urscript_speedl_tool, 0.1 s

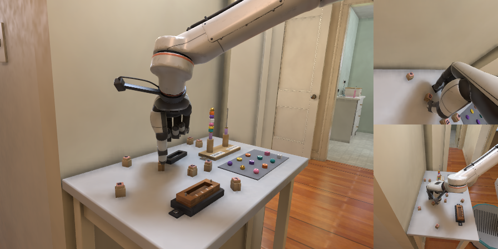R -61 223 661, 0 100 6, -9 -6 99, 23, tips 21 35 177, 21 98 178, 9 62 105, -14 57 94, -30 55 84. Camera 277, 1 21 98, 100 -3 0

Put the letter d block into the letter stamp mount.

speedl(in_tool([-0.002, -0.004, 0.014, 0.00, 0.00, 0.00]), a=5)
rq_move(215)
set_thumb([-0.002, 0.029, 0.000])
set_index([0.003, -0.028, 0.001])
set_middle([0.000, 0.000, 0.000])
set_ring([0.000, 0.000, 0.000])
set_little([0.000, 0.000, 0.000])
